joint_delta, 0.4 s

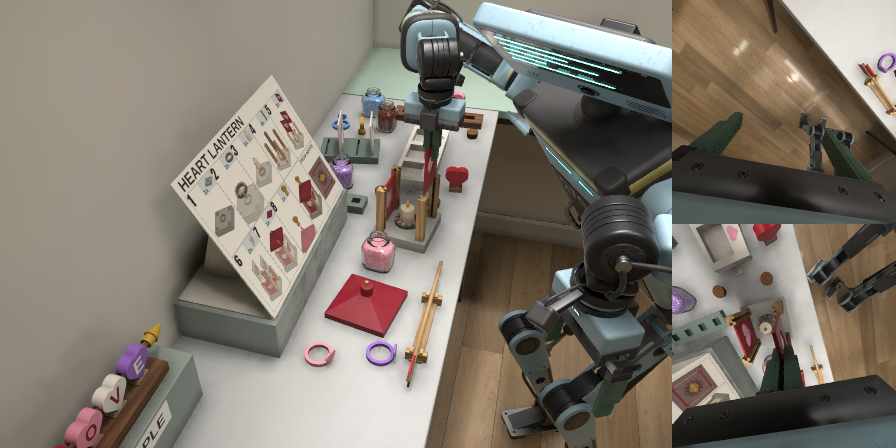R joints 151 44 -90 122 -62 95 27, 388 -166 220, -1 0 -100, -80 60 1, 3. L joints 21 115 31 104 119 -99 26, 418 436 268, 0 0 -100, 0 -100 0, 110. Torso joints 311. Base. Camera 803 856 889, -16 -77 -61, -97 22 -3

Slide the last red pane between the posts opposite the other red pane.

R492501497507491494503497 B500500500
